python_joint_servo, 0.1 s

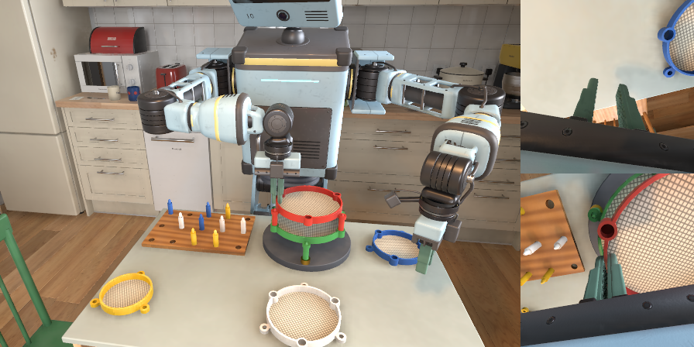R joints 99 16 -90 106 -96 90 -92, 386 -7 241, 1 0 -100, -4 100 0, 3. L joints 103 45 -100 79 91 -79 95, 549 321 201, 0 0 -100, -87 50 0, 26. Torso joints 489. Base. Camera 1178 65 673, -90 -13 -41, -14 99 0
right.servo_j([1.730, 0.279, -1.566, 1.852, -1.672, 1.572, -1.608])
right.gripper.move(0.003)
left.servo_j([1.795, 0.783, -1.749, 1.385, 1.586, -1.378, 1.652])
left.gripper.move(0.026)
torso.move(0.489)
base.move(0.000, 0.000, 0.000)

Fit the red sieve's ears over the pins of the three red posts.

right.servo_j([1.730, 0.282, -1.565, 1.854, -1.672, 1.571, -1.608])
right.gripper.move(0.000)
